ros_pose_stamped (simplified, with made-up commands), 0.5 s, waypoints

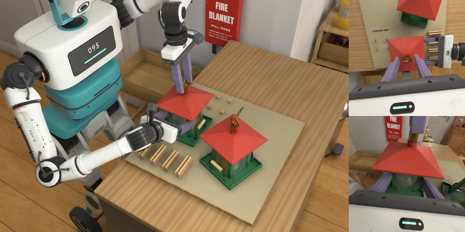R 444 78 957, -7 90 -44, 100 8 0, 89. L 442 109 1088, 12 1 -99, 13 -99 0, 50. Base. Camera 1001 -635 1878, -45 54 -71, 80 60 -5
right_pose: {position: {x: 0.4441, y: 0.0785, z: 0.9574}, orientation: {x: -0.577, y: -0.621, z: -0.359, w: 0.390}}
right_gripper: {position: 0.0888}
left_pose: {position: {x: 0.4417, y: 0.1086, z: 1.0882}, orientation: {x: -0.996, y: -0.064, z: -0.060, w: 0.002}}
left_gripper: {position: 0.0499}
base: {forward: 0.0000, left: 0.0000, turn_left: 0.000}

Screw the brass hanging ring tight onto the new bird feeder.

right_pose: {position: {x: 0.4441, y: 0.0780, z: 0.9579}, orientation: {x: -0.582, y: -0.616, z: -0.360, w: 0.390}}
right_gripper: {position: 0.0787}
left_pose: {position: {x: 0.4418, y: 0.1084, z: 1.0892}, orientation: {x: -0.976, y: -0.217, z: -0.001, w: 0.000}}
base: {forward: -0.0006, left: 0.0000, turn_left: 0.000}
